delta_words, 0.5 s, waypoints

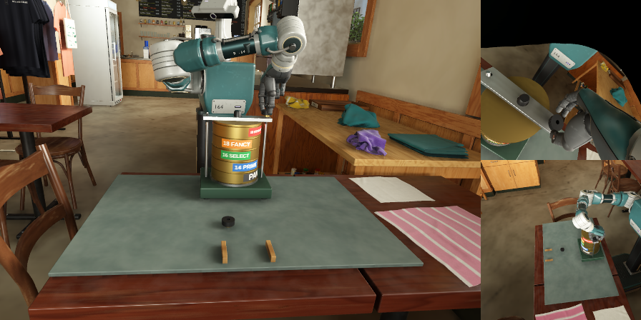R 88 145 897, 1 100 0, -18 0 98, 34, tips 15 22 124, 24 71 125, 6 70 125, -10 40 66, -22 39 59. Base. Camera 412, 2 33 95, 100 -6 0

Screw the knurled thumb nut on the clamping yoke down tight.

R left 2 tipnear 1 ccw 2 close 7t500499500i500492500m501491500r500500500l500500499 B500500500
